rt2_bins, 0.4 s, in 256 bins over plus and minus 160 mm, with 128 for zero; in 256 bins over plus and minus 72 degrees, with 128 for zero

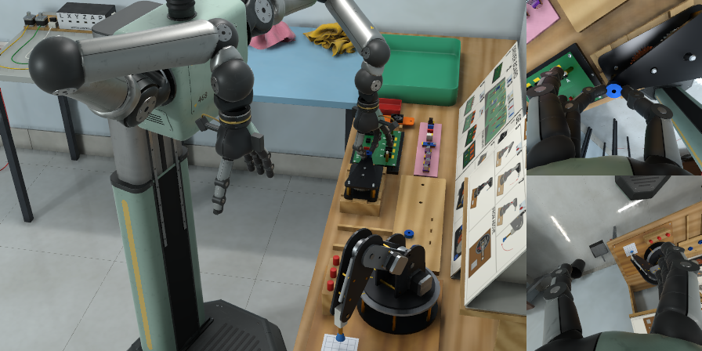R 400 -295 456, 1 -1 -100, 0 100 -1, 126, tips 0 -75 145, 23 74 147, 0 74 147, -23 74 147. L 332 436 94, 2 2 -100, -20 -98 -2, 18, tips 0 19 145, 23 -78 145, 0 -18 146, -23 -82 144. Camera 1134 -1301 1353, -46 68 -57, 84 54 -4

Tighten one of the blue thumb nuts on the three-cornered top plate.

0 128 128 128 128 128 128 0 128 128 128 128 128 128 128 128 128 128 128 128 128 128 128 128 128 129 216 128 146 135 128 128 128 128 103 140 128 128 128
